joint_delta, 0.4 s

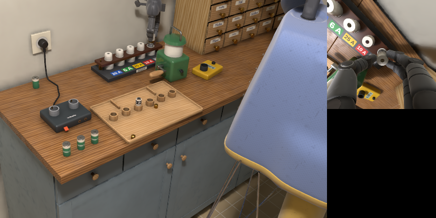R joints 129 35 -138 106 -59 24 -143, 767 -281 977, 0 1 -100, 45 -89 0, 23, tips 0 -24 177, 15 22 178, -15 23 178. Torso joints 628. Camera -201 1221 1817, 41 -71 -57, -83 -55 9

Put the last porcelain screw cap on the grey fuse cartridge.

R471516537495469480490485t500508498i500492497m500492498
